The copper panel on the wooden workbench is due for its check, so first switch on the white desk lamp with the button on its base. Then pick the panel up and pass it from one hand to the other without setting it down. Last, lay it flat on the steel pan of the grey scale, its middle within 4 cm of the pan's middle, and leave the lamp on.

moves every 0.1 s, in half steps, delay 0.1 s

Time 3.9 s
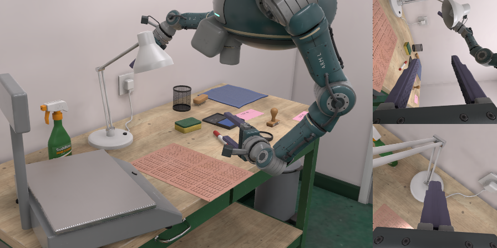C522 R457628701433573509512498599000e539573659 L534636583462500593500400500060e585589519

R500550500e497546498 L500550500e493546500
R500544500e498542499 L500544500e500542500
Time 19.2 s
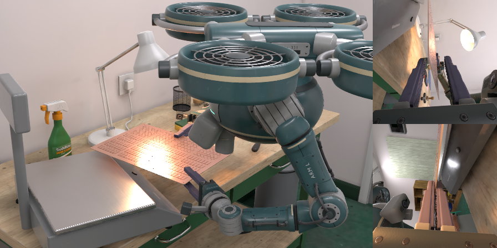C522 R499665629451501413502600501002e567638651 L507664562458500591500400500039e585647500

R451500447496516502500 L513504480
R429502426495522504500 L506504494
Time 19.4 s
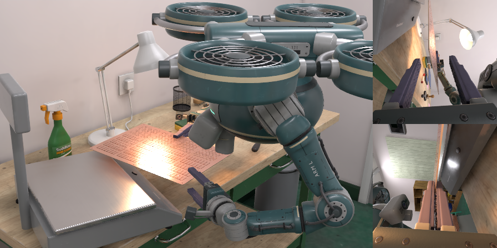C522 R497665628449501414501600501002e568639651 L510664558458500591500400500057e587645497

R423504420495522504500 L503504499
R424504418495520504500 L503502499500502500500
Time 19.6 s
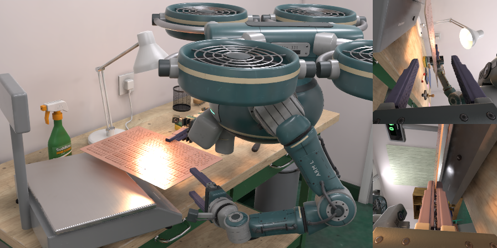C522 R490666620442501418501600500002e569641646 L510664557458500591500400500060e587645497

R425500417498522503500 L504502500
R430498420498522503500 L503502499
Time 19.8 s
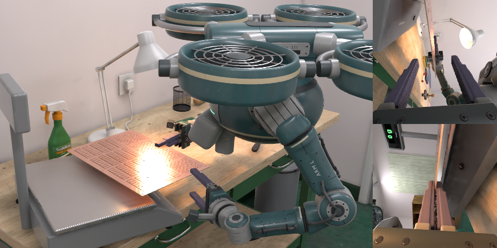C522 R482667612436500423500600500002e569645641 L511665557458500591500400500060e587645497

R436496426498520503500
R445496434498518503500 L500502500
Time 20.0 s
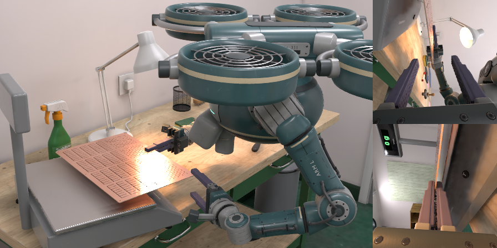C522 R475667604430500429500600500002e568648636 L511665557459500591500400500060e588645497

R456498446498514503500e483522452
R466500457496510502500
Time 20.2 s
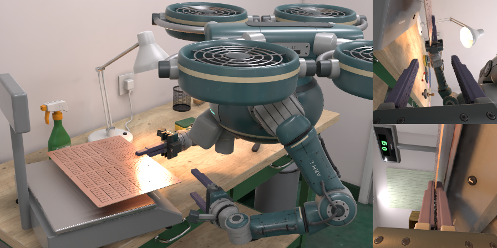C522 R470667599426500433500600500002e567650632 L511665557459500591500400500060e588645497

R473502468496506502500
R483502482
